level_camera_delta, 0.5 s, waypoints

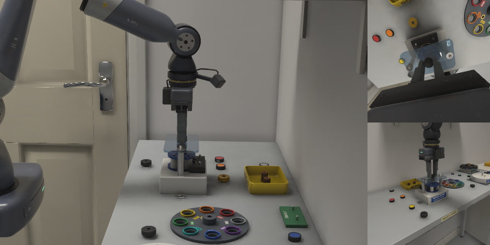R -1 368 1238, -1 100 0, -3 0 -100, 23. Camera 1340, 0 26 97, 100 -1 0

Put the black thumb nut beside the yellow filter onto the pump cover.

R501492500500500500510
